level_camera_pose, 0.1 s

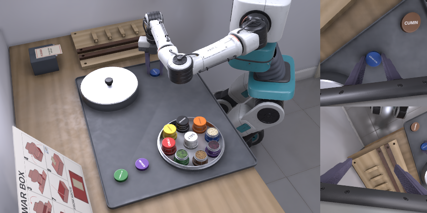R -31 730 1541, 0 100 0, -25 0 -97, 128. L -34 965 1228, 0 100 0, 99 0 -14, 46. Base. Camera 983, -1 69 72, 100 1 0
R492682635500600500475500403128 L491741557500600500599500486046 B500500500

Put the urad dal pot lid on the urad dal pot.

L491740557500600500599500486036
